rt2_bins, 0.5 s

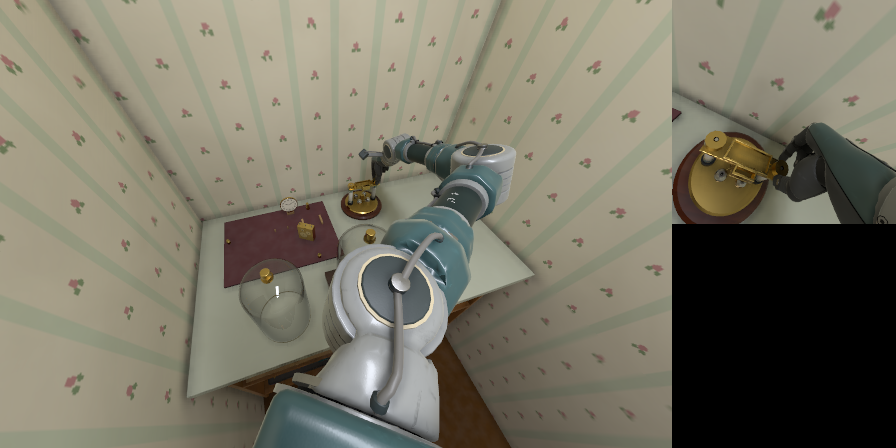R 140 -823 136, 1 1 -100, 43 -90 -1, 8, tips 12 31 125, 16 64 126, 7 45 69, -10 41 63, -21 40 56. Base. Head -73 49. Camera 72 -83 698, 20 -63 -75, -95 -30 0

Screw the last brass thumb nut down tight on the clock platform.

0 128 128 128 128 128 128 219 117 109 133 133 146 133 128 128 128 128 128 128 128 128 128 128 128 128 128 128
